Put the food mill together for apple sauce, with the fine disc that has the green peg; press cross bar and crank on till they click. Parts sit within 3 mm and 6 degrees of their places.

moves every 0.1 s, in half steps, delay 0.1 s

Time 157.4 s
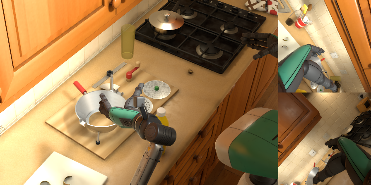C542 R604730570402510485485498599096t515488623i521606624m504606625r487607622l472604602e669811557 L495721494499505600591459503096t515512623i521394624m504394625r487393622l472396602e497777403

hold
B501499505
B503496518
B506493536
B509490553
B511487564
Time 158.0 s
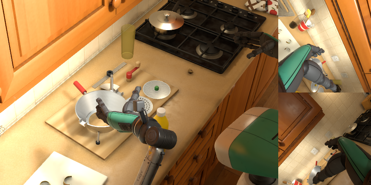C542 R596730571403510479479498598096t515488623i521606624m504606625r487607622l472604602e663811562 L492721488492504600591459509096t515512623i521394624m504394625r487393622l472396602e499777399

B512486570
B511486570
B511488565
B509490553
B506493537
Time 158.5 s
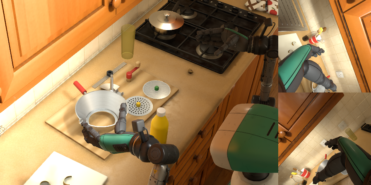C542 R566730572410510457457498590096t515488623i521606624m504606625r487607622l472604602e634811578 L484721468470505595586459529096t515512623i521394624m504394625r487393622l472396602e511777382

B502496518
L504498499
hold
hold
hold
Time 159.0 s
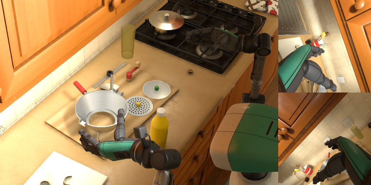C542 R560730571412510453452498588096t515488623i521606624m504606625r487607622l472604602e625811581 L483721463465504594585459533096t515512623i521394624m504394625r487393622l472396602e515777378

hold
hold
hold
Rm500499500
Ri498500500m500488501r500494501l500499500
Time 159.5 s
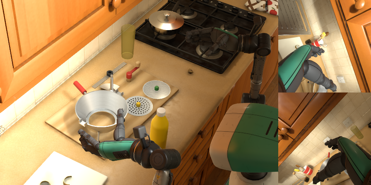C542 R560730571412510453452498588096t515488623i521606624m504606625r487607622l472604602e625811581 L483721463465505594585459533096t515512623i521394624m504394625r487393622l472396602e515777378

Ri496500500m500457488r500467498l502482507
Ri495500500m502442464r502438474l505451500
Rm502456455r502445453l507437474
Ri498500500m502480465r503469452l505456455
Rl503484459
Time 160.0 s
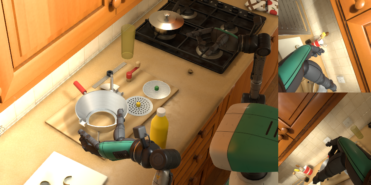C542 R560730571412510453452498588072t515488623i516604624m506546587r490542587l478544592e625811581 L483721463465505594585459533096t515512623i521394624m504394625r487393622l472396602e515777378

Rm500498493l500500480
Rm500500495l501500496
R498512510501502494500t500505501i500495501m500500497r500501496l500500497
R492536527506504483500t500510501i500490501
R487556544510506471500t500512501i500489501
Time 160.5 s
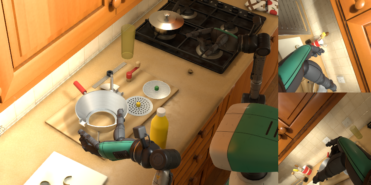C542 R560731571412512453453498588070t515489623i516604624m506544575r490540569l479538562e625811581 L483721463465505594585459533096t515512623i521394624m504394625r487393622l472396602e515777378

R483568554511508466500t500513500i500487500
R484570556511510466500t500513500i500487500l501500500
R484570556511510466500t500513500i500487500
R482570556514510464500t500514500i500487500
R480572555514510464500t500512500i500488500
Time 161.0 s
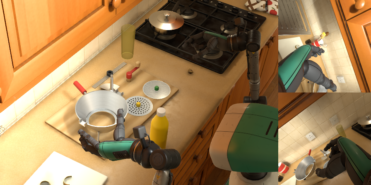C542 R556750586417541462460503591037t515511624i516582625m506544575r490540567l479539560e628813580 L483721463465505594585459533096t515512623i521394624m504394625r487393622l472396602e515777378

R480572555514510464500t500510500i500490500
R483570554512510464500t500507500i500496500
R483570554512510464500t500502500i499497500
R481570553514510464500t500498500i499500500
R482566549513510466500t500506499i500491499m500500499r500500498l500500499
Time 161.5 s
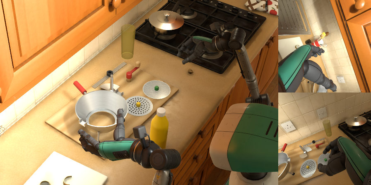C542 R552769600432569474468505595020t515523624i515571625m506544574r490540567l479539560e631811579 L483721463465505594585459533096t515512623i521394624m504394625r487393622l472396602e515777378

R483558541513510466500t500501500i500499500m501500500r500500499l500501500
R483552533511510466500t501507499i501494499m500500499
R482548527511510466500t500499500i500503500m500500501l500500501
R480556527511510467500
R474574529512508472500
